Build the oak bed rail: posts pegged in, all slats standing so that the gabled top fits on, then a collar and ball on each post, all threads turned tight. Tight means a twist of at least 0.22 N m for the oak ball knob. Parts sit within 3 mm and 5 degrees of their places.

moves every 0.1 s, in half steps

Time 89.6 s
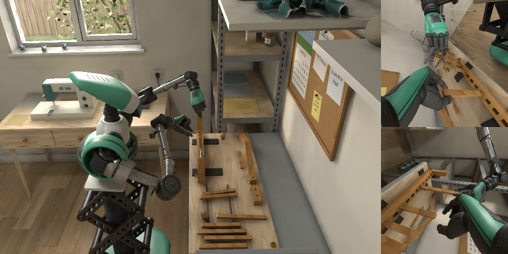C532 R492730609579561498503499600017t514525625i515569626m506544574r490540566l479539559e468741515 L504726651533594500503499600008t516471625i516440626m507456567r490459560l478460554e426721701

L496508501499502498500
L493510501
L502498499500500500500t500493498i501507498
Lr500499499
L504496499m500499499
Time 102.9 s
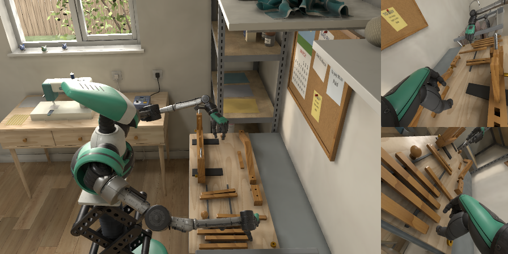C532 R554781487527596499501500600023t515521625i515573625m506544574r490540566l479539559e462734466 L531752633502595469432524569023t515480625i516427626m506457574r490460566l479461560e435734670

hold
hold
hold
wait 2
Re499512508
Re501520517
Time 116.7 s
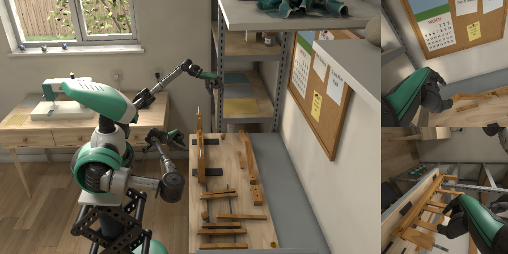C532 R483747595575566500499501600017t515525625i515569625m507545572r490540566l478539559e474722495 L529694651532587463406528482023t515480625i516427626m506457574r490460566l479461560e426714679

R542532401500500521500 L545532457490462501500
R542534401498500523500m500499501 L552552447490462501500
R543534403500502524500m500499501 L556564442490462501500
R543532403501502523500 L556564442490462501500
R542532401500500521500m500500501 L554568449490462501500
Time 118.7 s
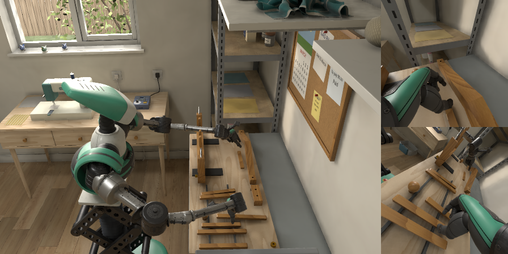C532 R539779507504600501500499600016t515525625i515569625m506544574r490541566l478539559e460724457 L563780655557582500498501400023t515480625i516427626m506457574r490460566l479461560e452743651

R551516488498500510500 L511538509497490500500
R526514494 L505522506
R510508497497502500500 L501508502
hold
hold
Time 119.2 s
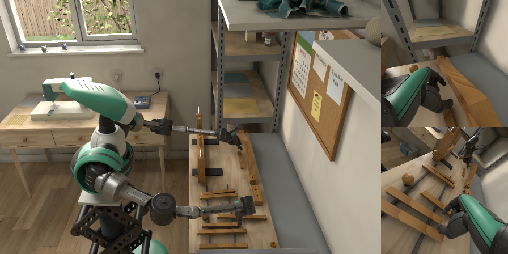C532 R544781506501600500501500600016t515525625i515569625m506544574r490541566l478539559e467724468 L564784656558582501501500400023t515480625i516427626m506457574r490460566l479461560e453745647

hold
hold
L502504499
L504510499502500499500
L506516498
L504522499
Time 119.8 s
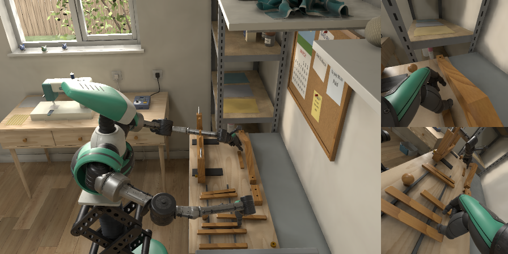C532 R544781506501600500501500600016t515525625i515569625m506544574r490541566l478539559e467724468 L565786656558581501501501400023t515480625i516427626m506457574r490460566l479461560e454745646

L500520497
L494512500
L482506500i499500500
L472502501
L466500500t498499499
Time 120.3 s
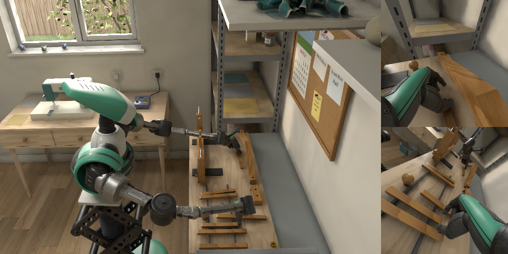C532 R545781506501600500501500600016t515525625i515569625m506544574r490541566l478539559e467724468 L562789656558581501501501400023t517480625i515427626m506457574r490460566l479461560e452747648

L464500501t497499499
L469494500
L476486500t497500500
L489482499e493490514
L497482500t500501500
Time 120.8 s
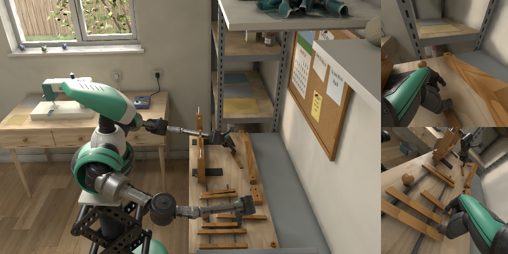C532 R544781506501600500501500600016t515525625i515569625m506544574r490541566l478539559e467724468 L555787656558581501501501400022t514479624i515427626m506457574r490460566l479461560e446747653

Lt501500500
hold
hold
hold
L500498500
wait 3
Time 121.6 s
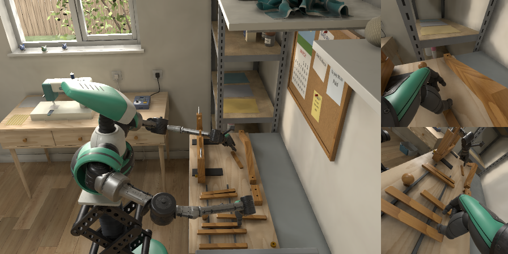C532 R545781506501600500501500600016t515525625i515569625m506544574r490541566l478539559e467724468 L556785656558581501501501400022t515479624i515427626m506457574r490460566l479461560e446747654

L500488500
L499474498500504500500
L499452496500508500500
L498434494501512502500
L498412494501518502500
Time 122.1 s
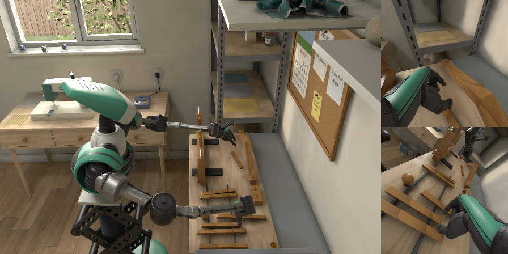C532 R545781506501600500501500600016t515525625i515569625m506544574r490541566l478539559e467724468 L555774655557582498494501400022t515479624i515427626m506457574r490460566l479461560e446744656

L496398493501520502500e496464529
L496388493501520502500e501460528
L498388491501522502500e503462521
L498390491501522502500e504462517
L498388491500522500500
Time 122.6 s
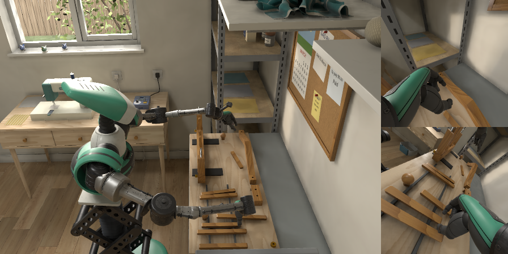C532 R545781506501600500501500600016t515525625i515569625m506544574r490541566l478539559e467724468 L554745652555583488475503403022t515479624i515427626m506457574r490460566l479461560e446734663

L498390491498522501500
L498388491500522503500
L498388491501520502500
L498388488500520500500
L497394481501522502500e525454492
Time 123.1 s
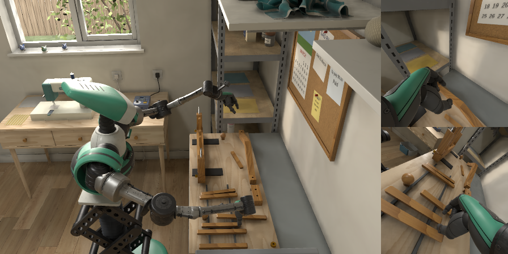C532 R545781506501600500501500600016t515525625i515569625m506544574r490541566l478539559e467724468 L553715649550583477456502410022t515479624i515427626m506457574r490460566l479461560e450724663

L496400474501522502500e525452489
L496410459501522502500
L496424449500522500500
L496454446500522500500
L497486450501522502500
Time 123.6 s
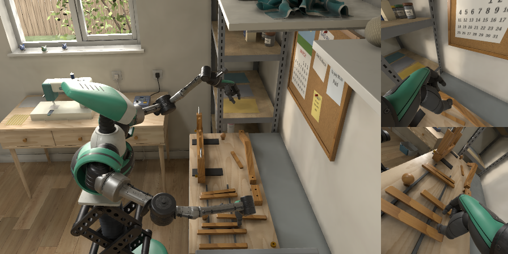C532 R544781505501600500501500600016t515525625i515569625m506544574r490541566l478539559e467724468 L552697636544584468439502421022t515479624i515427626m506457574r490460566l479461560e457715658

L498524467501522502500
L498556488500522500500
L501584510500522500500
L501602520500522500500
L501610523500522503500e449542533
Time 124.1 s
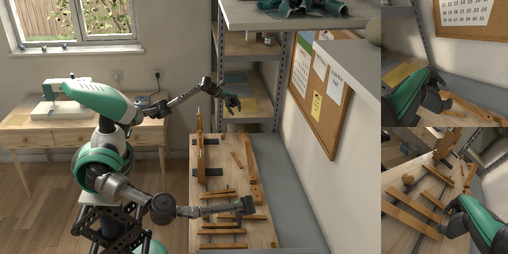C532 R544781506501600500501500600016t515525625i515569625m506544574r490541566l478539559e467724468 L552716636536585461424502435022t515479624i515427626m506457574r490460566l479461560e451724662

L501608526500520503500e451534529
L501608526501520502500e454532523
L501608523500520500500e459530517
L501608523500520500500
L501608526501520502500
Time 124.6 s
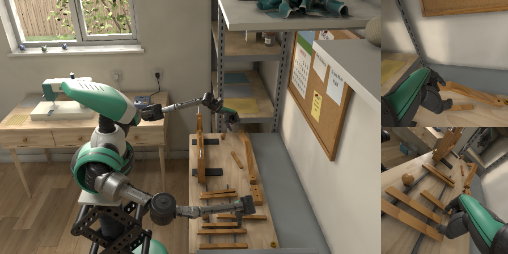C532 R545781506501600500501500600016t515525625i515569625m506544574r490541566l478539559e467724468 L552745642526586456413502451022t515479624i515427626m506457574r490460566l479461560e440732668

L501610526501522502500
L501608523501522502500
L503608521501520502500
L501604523501518502500
L501592520500516500500
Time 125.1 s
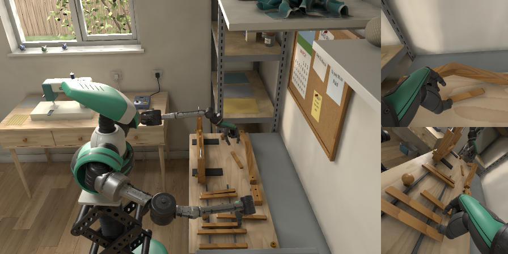C532 R545781506501600500501500600016t515525625i515569625m506544574r490541566l478539559e467724468 L553774648516586452405500469022t515479624i515427626m506457574r490460566l479461560e437740666

L500574516500514500500
L501552510502510499500
L501532507502506499500
L500514503
hold
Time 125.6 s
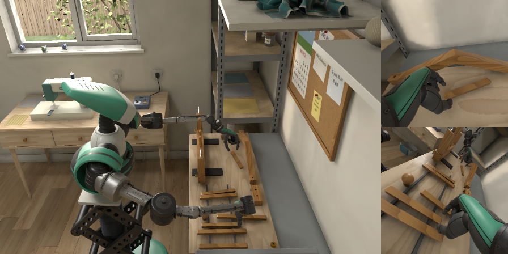C532 R545781506501600500501500600016t515525625i515569625m506544574r490541566l478539559e467724468 L553784650513586451403501475022t515479624i515427626m506457574r490460566l479461560e438743663

hold
hold
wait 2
R498506501 L499506498501502502500t500498500i500504500
R498512501 L499512498i500503500
R500520500500498500500 L499520498t501494499i501507498m500500499r500499498l500499498
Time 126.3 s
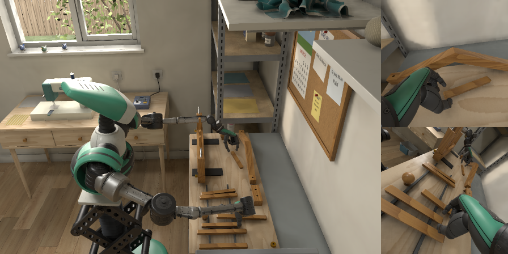C532 R544783506501600500501500600016t515525625i515569625m506544574r490541566l478539559e467725468 L553786650512587452403501476019t515477624i515429626m506457574r490460566l479461560e439744662

R501522502 L499524498t500497500i500503500m500500501r500499500l500499500
R501520502 L499520498t500498500i500504500m500499500
R500514500 L500512500t500501501i500499501m500500501r500500501l500500501
L498506501t500498500i500502500
Lt499500500i500499500
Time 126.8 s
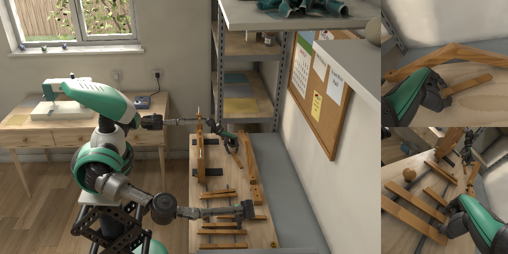C532 R545787506501600500500500600016t515525625i515569625m506544574r490541566l478539559e467726471 L553790650512587452403501476014t516474624i516433626m506457574r490460566l479460560e439745661

R500500500 Lt499500500
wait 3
Rt500506500i500495500 Lt499496500i500505500
hold
Ri500495500 Li500505500
Rt500505500i500495500 Lt499495500i500505500
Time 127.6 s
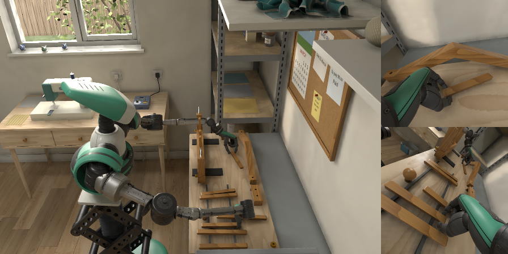C532 R544787506501600500500500600008t515531625i515564626m506544574r490541566l478539559e467726471 L552789650512587452403500476011t516473625i516437626m506457574r490460566l479460560e439745661

Rt500505500i501494500 Lt499494500i500505500
Rt500503499i500496499m500500499 Li500506500
Rt500505498i500495498m500500497r500500498l501500498 Li500502500
Rt500508498i501493498r500500497 Lt500493498i501505498m500500499r500500499l500500499
Rt500509498i501492498m500500497l501500497 Lt500491498i501506498m500500497r500500497l500500498
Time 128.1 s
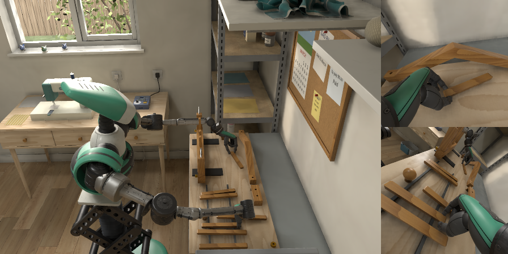C532 R544787506501600500500500600006t515532625i515563626m506544572r490540564l479539558e467726471 L552789650512587452403500476008t516472625i516441626m506457574r490460565l479460559e439745661

Rm500500497r500500497 Lt500490498i501507498l500500497
R500496500m500500497r500500497l500500498 L502502499m500500497r500500497
R498490501 L502498499m500500497r500500497l501499498
R493476501t501508498m500500497r500501498l500501498 L502488499m500500497l501499498
R487462500 L502472499t500492498i501506498m500500497r500499498
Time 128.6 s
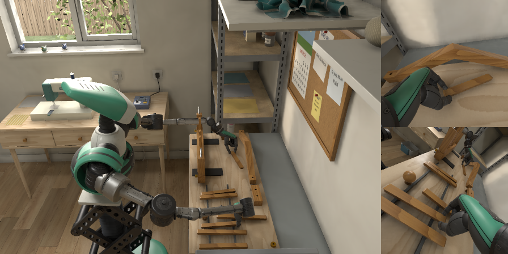C532 R544784506501600500500500600006t515532625i515562626m507544568r490541560l479540555e466726469 L553788650512587452403500476007t516471625i516441626m506456569r490460561l479459555e439745661

R479446497 L502452493l500500499
R469432498e477472446 L502436487e503476516
R460424500500500497500e469468439 L504426480503500500500
R453422501501500492500e460472434 L505422475507500502500
R448426500501500486500e450476432 L508420467511500504500
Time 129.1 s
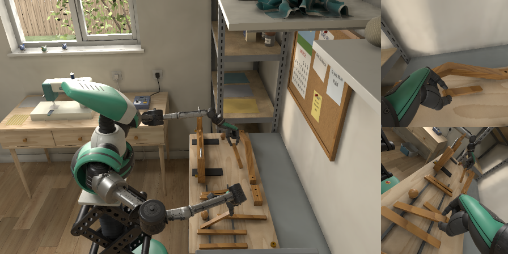C532 R534765506506600500500500600006t515532625i515562626m507544567r490541560l479540554e459719454 L554770645512589455403500476007t515471625i516440626m506456568r490459560l479460555e440739665

R443436498500500482500e444480435 L510426462518500506500
R443444498500500476500e434482435 L510436457524500506500
R442452500502500469500 L512444456528500508500
R440458501503498466500 L511454454532502510500
R440460501501498465500 L512454453536502509500
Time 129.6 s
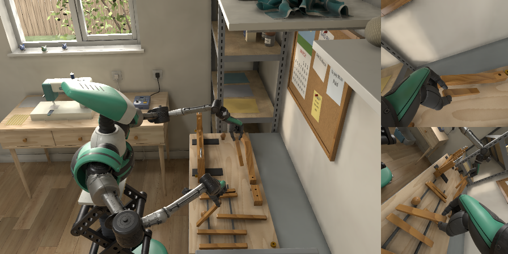C532 R519751506533594500500500600006t515532625i515562626m507544567r490541560l479540554e441714437 L556756634505597478403500476007t515471625i516440626m506456568r490459560l479460555e449732660

R444458503500500463500 L512456453536502509500
R451456505501500465500 L509458455536502509500
R465450509500498469500 L506460464534506505500
R483448514501498473500 L499462474529512504500
R504446526500500479500 L492468491524516503500
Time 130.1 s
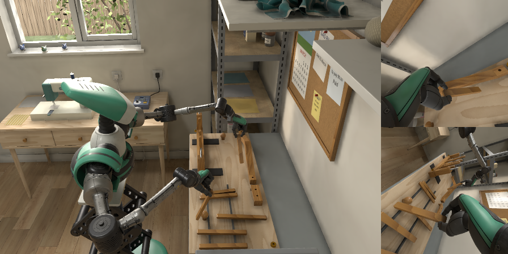C532 R511738508559580500500500600006t515532625i515562626m507544567r490541560l479540554e425710429 L557745626499600508402501482007t515471625i516440626m506456568r490459560l479460555e460725652

R523450539500500484500 L485476507517522501500
R533456554501498489500 L477482525513528500500
R534466568501500492500e569498531 L470488536507534499500
R529476583499500493500e575498539 L467492544506536498500
R522484594499500493500e577500547 L465494548503538497500
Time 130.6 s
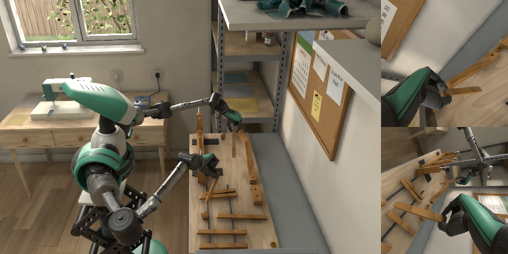C532 R520729526566575500500501600006t515532625i515562626m507544567r490541560l479540554e440710436 L550741634505598518401503511007t515471625i516440626m506456568r490459560l479460555e454725660

R516490602502500493500e574498553 L463492550503538497500
R509496608502500493500 L463492550503538497500
R505500611500500494500 L463494550503538497500
R507502613500500494500 L463494550503538497500
R508502611500500494500 L463494550503540497500
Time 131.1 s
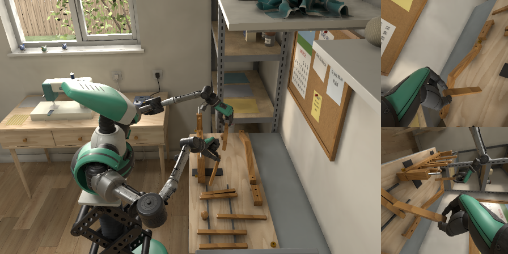C532 R523728555570571500500500600006t515532625i515562626m507544567r490541560l479540554e460710453 L541740648514597518411505545007t515471625i516440626m506456568r490459560l479460555e440723671

R507500610499500493500 L463494550503540497500
R505500611501500492500e548494587 L463494552503538497500
R505500611 L465494551503538497500
R501502609500498494500 L463494550505538496500
R496506603500498494500 L463494550506538498500
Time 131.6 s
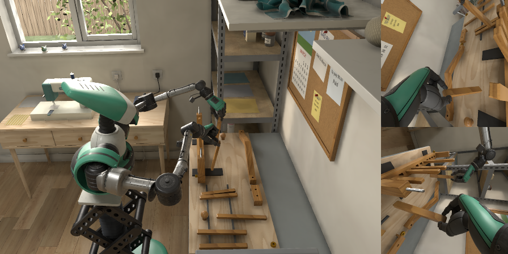C532 R525728584573568500499501600006t515532625i515562626m507544567r490541560l479540554e473709478 L532738661524596515433505574007t515471625i516440626m506456568r490459560l479460555e429720677

R486508594502500493500 L465494551504538499500
R470510581502500493500 L463494550504540499500t502493498
R455514565500500494500 L463494550503540497500
R444516548500500494500 L463492550505538496500
R439516534e501502526 L463494550506538498500
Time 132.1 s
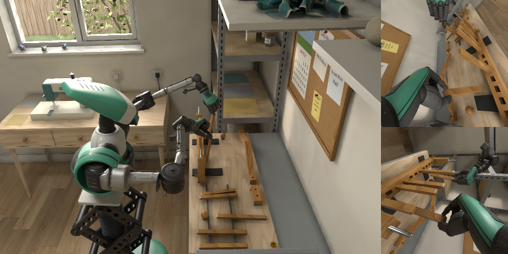C532 R515732603577564500500500600006t515532625i515562626m507544567r490541560l479540554e476711495 L523736674531595509463503593007t517471625i516440626m506456568r490459560l479460555e426718679

R439514521500498497500 L463494550506538498500
R448512510 L464496547504536499500
R460512503 L463498542504534499500
R472508501 L462498535504530499500
R483504499 L458500528503522500500
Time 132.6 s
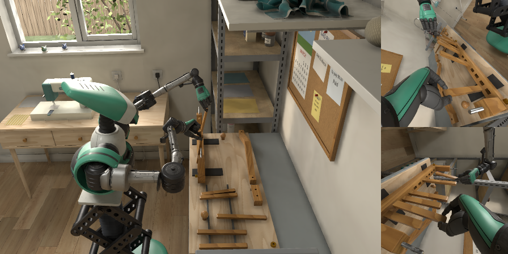C532 R504735605577564501499500600006t515532625i515562626m507544567r490541560l479540554e476712498 L513736685535594502493500600007t517471625i516440626m506456568r490459560l479460555e427716678

R492500499 L457502521503516500500t500492498i501508498
L459506514503510500500t500493499i501506499
L471504506500506500500
L486502502i501507498
R500500500 L497500500
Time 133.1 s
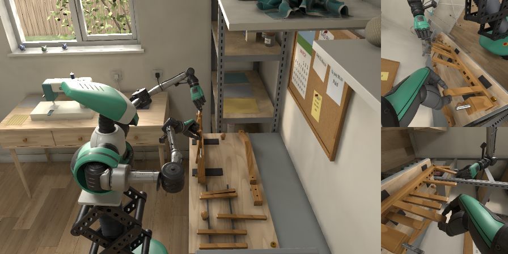C532 R503735605577564501499500600006t515532625i515562626m507544567r490541560l479540554e475712498 L505737688535594500500499600007t516471625i516440626m506457568r490459560l479460555e421714680

hold
hold
hold
L490500501
L482502500
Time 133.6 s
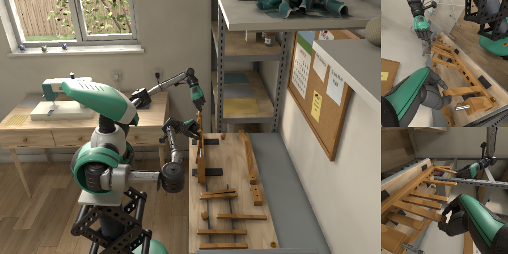C532 R503735605577564501499500600006t515532625i515562626m507544567r490541560l479540554e476712498 L504737688535594500500499600007t516471625i516440626m506457568r490459560l479460555e420714681

L483502501
L492502499
hold
L499500498
hold
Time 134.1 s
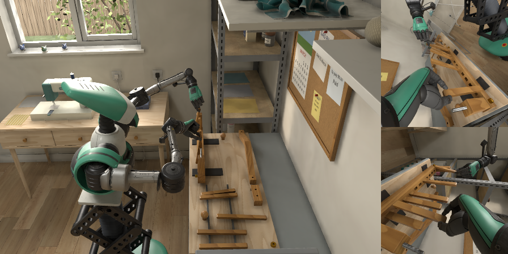C532 R503735605577564501499500600006t515532625i515562626m507544567r490541560l479540554e475712498 L503737688535594500500499600007t516471625i516440626m506457568r490459560l479460555e417713682

hold
hold
hold
R500500500500500494500 L497500500500502494500
R498502501499500490500 L497500500501504486500
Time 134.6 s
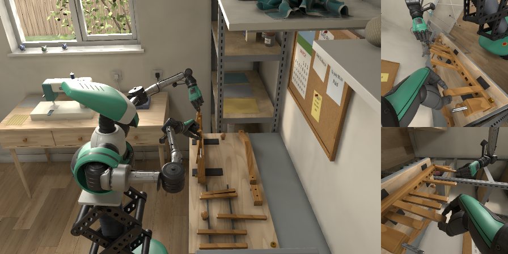C532 R503735605579562501499500600006t515532625i515562626m507544567r490541560l479540554e475712498 L502737688538593500501499600007t516471625i516440626m506457568r490459560l479460555e416712682

R496504501501500486500 L494500500500504479500
R494504502503500482500 L493502498499506474500
R496504501501500483500 L493502498500506476500e457452502
R497504503501500489500 L496500498500504482500
R498502501500500494500 L497500500499502490500
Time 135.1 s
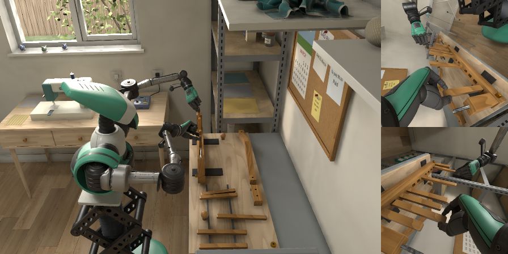C532 R503736606586551501499499600006t515532625i515562626m507544567r490541560l479540554e475713499 L502737687555584498505498600007t516471625i516440626m506457568r490459560l479460555e405701683

hold
L500500500
hold
hold
hold
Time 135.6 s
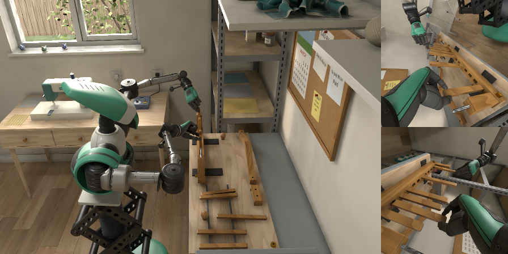C532 R503736606586551501499499600006t515532625i515562626m507544567r490541560l479540554e475714499 L502738687555583498506498600007t516471625i516440626m506457568r490459560l479460555e404700683

Lt499493498
R502500499
hold
L500498497
hold
